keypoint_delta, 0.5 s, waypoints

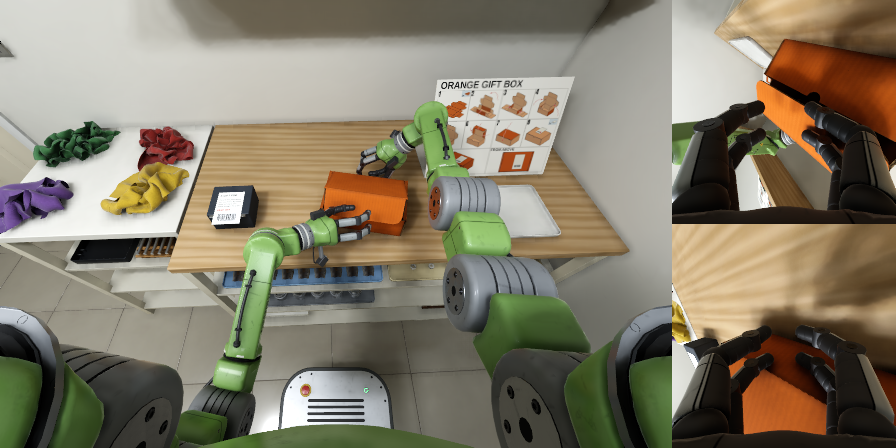R 98 619 611, -57 82 8, 81 58 -11, 26, tips 19 -21 147, 18 21 146, -18 21 147, -18 -21 146. L 58 555 393, 82 26 51, -57 50 65, 44, tips 19 30 147, 18 -29 147, -18 -30 147, -18 30 146. Base. Head 0 56. Camera 1562, 0 83 56, 100 0 0

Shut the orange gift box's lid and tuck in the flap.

R499502499497498498505503498t500500500i500500500m500499499r500499500 L501496511501491505504490495t499499500i500500500m500500501r500508502 B500500500 E499500
